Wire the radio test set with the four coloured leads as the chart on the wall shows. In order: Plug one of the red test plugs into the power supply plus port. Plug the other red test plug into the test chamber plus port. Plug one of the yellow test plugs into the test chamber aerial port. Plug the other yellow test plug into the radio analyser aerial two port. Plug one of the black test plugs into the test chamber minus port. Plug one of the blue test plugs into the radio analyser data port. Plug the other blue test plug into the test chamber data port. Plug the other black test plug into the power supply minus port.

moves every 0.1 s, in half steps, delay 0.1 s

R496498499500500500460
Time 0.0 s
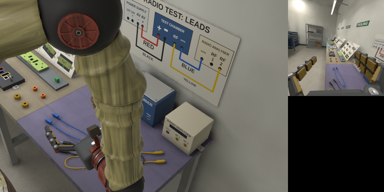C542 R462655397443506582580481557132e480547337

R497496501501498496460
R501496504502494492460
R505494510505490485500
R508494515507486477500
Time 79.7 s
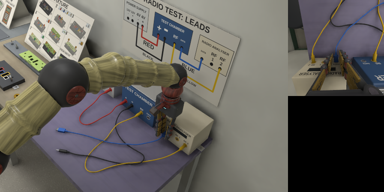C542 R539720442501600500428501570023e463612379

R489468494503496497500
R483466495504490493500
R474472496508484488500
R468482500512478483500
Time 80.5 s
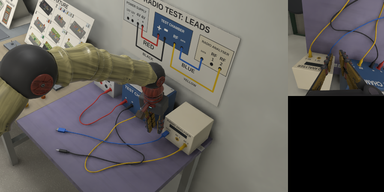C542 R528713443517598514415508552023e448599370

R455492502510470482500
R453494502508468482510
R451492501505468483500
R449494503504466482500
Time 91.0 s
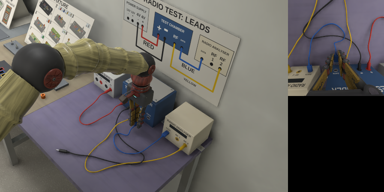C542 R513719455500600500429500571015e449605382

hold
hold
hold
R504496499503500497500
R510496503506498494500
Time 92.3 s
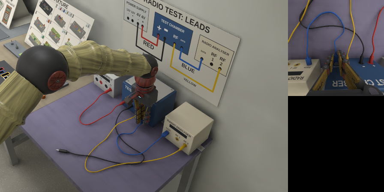C542 R519720459506600506428500569015e451607383

R513494511
R515494513
hold
hold
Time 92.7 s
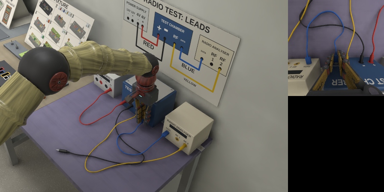C542 R519720460505600505428500569015e452609384

R507496504
R503496499
hold
hold
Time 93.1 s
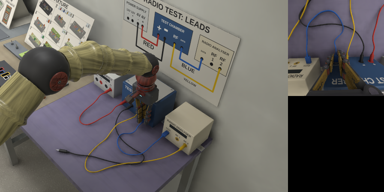C542 R520720460506600506428500569015e452608384

R501496498502500501510
R501496498502500501507
hold
hold
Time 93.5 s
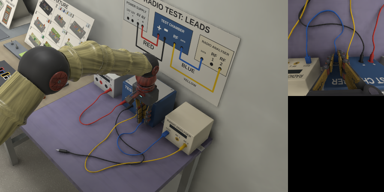C542 R520720460506600506428500569015e452608384

hold
R499496497
hold
hold
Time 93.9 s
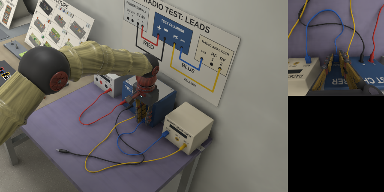C542 R520720460506600507428499569022e452608383

hold
hold
R499496497495506503500
R499494497492510506500
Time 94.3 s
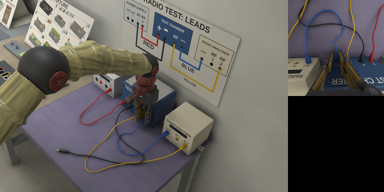C542 R520720460506600507428499570022e452608383

R498494499491510508500
R499496497491510508500
hold
R499496497499502504500
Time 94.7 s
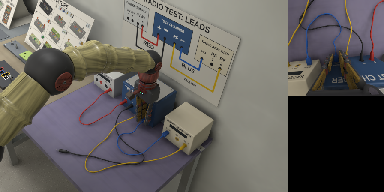C542 R520720461501600500434501575022e454611386

hold
R501496498500500500477
hold
R499496497
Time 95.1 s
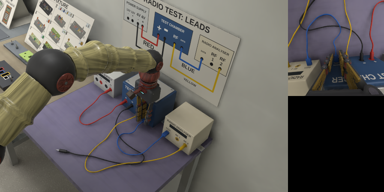C542 R520720461500600500434501575022e454611387

hold
hold
hold
hold
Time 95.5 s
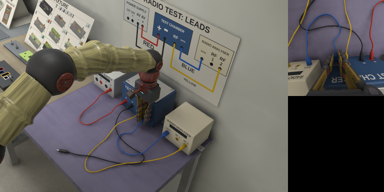C542 R520720461500600500434501575016e454611387

hold
hold
hold
R503496499500496500500
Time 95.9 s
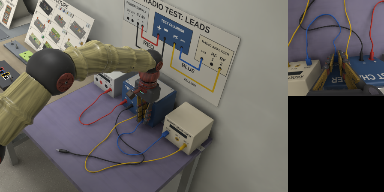C542 R520720461500600500433501575015e454611387

R506496500499492502500
R508494502499490502500
R510496503502490501500
R509496505
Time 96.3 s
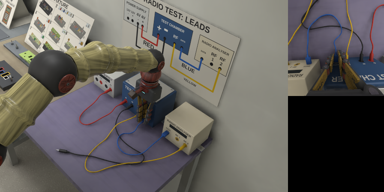C542 R520720461498600498430500571015e455613388

hold
R500496500
R497496495
hold
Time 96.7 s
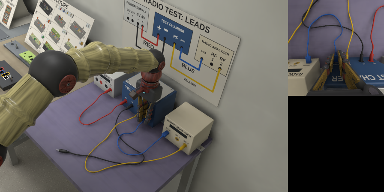C542 R520720461499600499429500570015e456613388

R497496495500498500500
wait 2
R499496497500500500510
R499496497500500500508
hold
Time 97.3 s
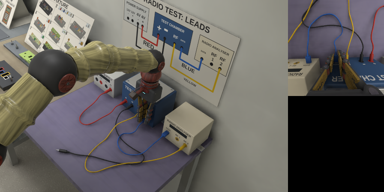C542 R520720461499600499428500570015e455612387

hold
hold
R501496498
hold
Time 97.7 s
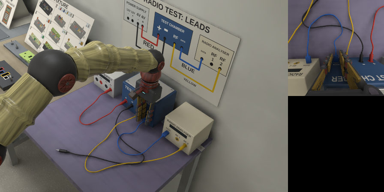C542 R520720461499600499428500569025e455612387

hold
hold
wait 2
R497488495
R496478494
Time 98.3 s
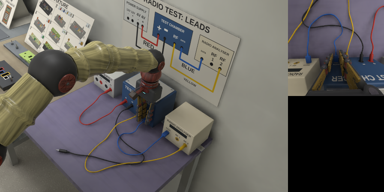C542 R520720461499600499428500569023e455612387

R492468491503496497500
R487468489507492492500
R479472487512484487500
R472482483516480484500
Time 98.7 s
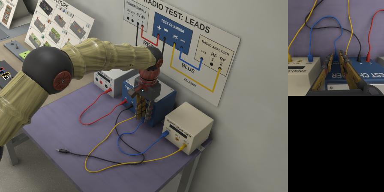C542 R519715460502600502426500567023e452608384

R470488482516476482500
R470492482514474481500
R470494482514472481500
R466494481512470481500
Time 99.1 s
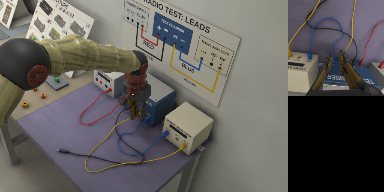C542 R513713457513598514416503554023e442598375

R462492480511468480500
R461492479509468480505
R461492479506468481500
R462492480504468482500
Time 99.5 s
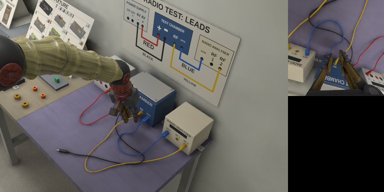C542 R505712453522594526407512535023e433592366

R463494478504468482500
R461496477502468482500
R457496476499468483500
R457496478497468484500
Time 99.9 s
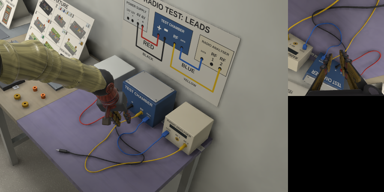C542 R497712449528590534404524513029e425588358

R457498476494468486500
R457496476494468486500
R457498478494466487500
R457498478491466489500
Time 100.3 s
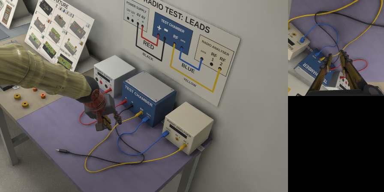C542 R489711445529588538407536490028e419586352

R457500476488468490500
R457500476486468491500
R455502475485466493500
R457500478485466493500
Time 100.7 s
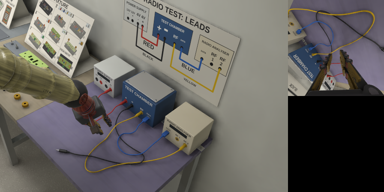C542 R479712440527589538415541465028e415584347

R457502476485468495500
R459502476484468497500
R459506476482468498500
R459506478481468500500
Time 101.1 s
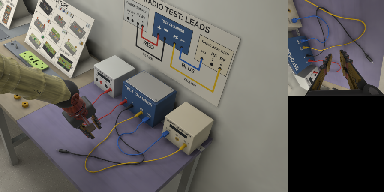C542 R470713435522592533430538440028e411583344

R459504478481468500500
R459504476480466502500
R459504476480466502500
R461504477482468505500
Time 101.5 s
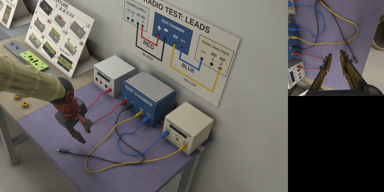C542 R462714432516595525445530422028e410582343

R461506477481470507500
R462506480481470507500
R464506480479470508500
R466504481479472508500
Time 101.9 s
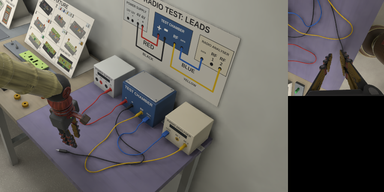C542 R454716427508599515463517409028e410582345

R472508483480476508500
R478512484485480508500
R485512489492488506500
R492510493495494503500
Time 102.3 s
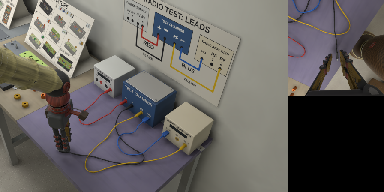C542 R448718424501600502480502402028e412583350

R497504497
hold
hold
hold
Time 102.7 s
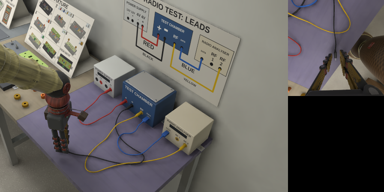C542 R447720424500600500482500402028e412583351

R501504498502500501492
R503514499
R503524499500500500500
R502526501
R502524501
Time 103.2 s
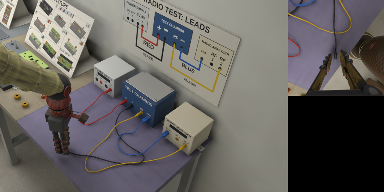C542 R447723424500600500482500402028e413584353

R501520498
R499512496
R499506496
R501500498
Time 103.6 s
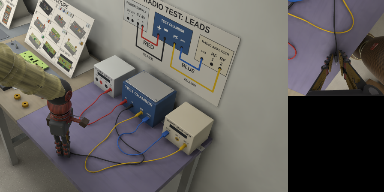C542 R448728424500600500482500402020e415586356

hold
R501498498500500500479
hold
hold
hold
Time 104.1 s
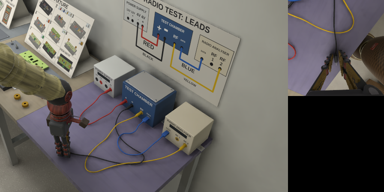C542 R448728424500600500482500402020e415586357

hold
R499498497
hold
hold
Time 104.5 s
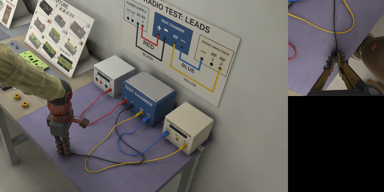C542 R448728424500600500482500402010e415586357

hold
hold
hold
hold
R499486497
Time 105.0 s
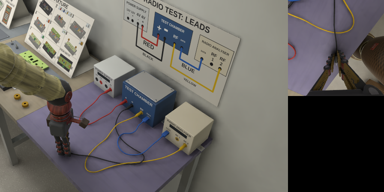C542 R448728424500600500482500402010e415586357

R501476498502502501500
R501464503504504499500
R503460509507508498500
R505462518513516494500
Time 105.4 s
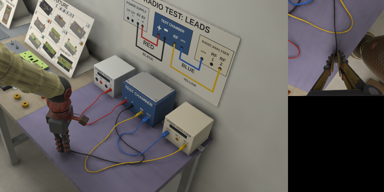C542 R448724425500600502480502402010e414584354

R506472527519524493500
R507480532523528495500
R508484534523530495500
R509484537522532497500
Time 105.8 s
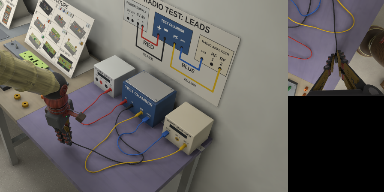C542 R449719431506599514464515408010e411583349

R509482537521532498500
R509482537523532501500
R509482538523532501500
R508482540522534503500
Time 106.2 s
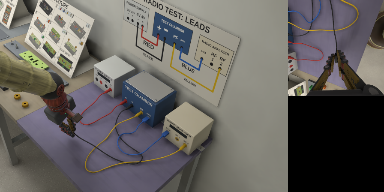C542 R451716439511596527444528422010e410583347

R508484540522534505500
R508486540521534507500
R508486540520532509500
R510486541518532510500
